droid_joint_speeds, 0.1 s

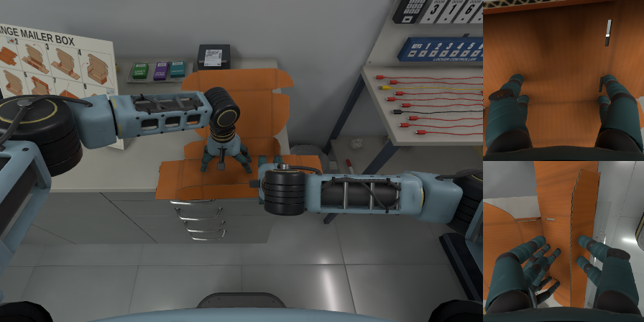R joints 54 36 -88 126 20 -90 -92, 419 -70 959, 57 1 -82, -82 -1 -57, 46, tips 19 -33 131, 19 29 131, -19 29 131, -19 -33 131. L joints 79 16 -103 76 83 -71 -30, 495 43 910, 1 0 -100, 5 100 0, 112, tips 18 65 131, 19 -66 131, -19 -65 132, -19 66 131. Torso joints 799. Base. Head 0 56. Camera 122 -1 1487, 55 0 -83, 0 -100 0

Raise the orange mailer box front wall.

[-0.06, 0.31, -0.04, 0.57, -0.02, -0.25, 0.14, 0.58, 0.000, 0.000, 0.000, 0.000, 0.022, 0.000, 0.000, 0.011, 0.006, 0.000, 0.000, 0.000, 0.00, 0.00, 0.00, 0.01, 0.00, 0.00, 0.00, 0.10, 0.010, 0.013, 0.007, 0.000, 0.000, 0.000, 0.000, 0.000, 0.000, 0.000, 0.000, 0.000, 0.000, 0.000, 0.000, 0.00, 0.00, 0.00]
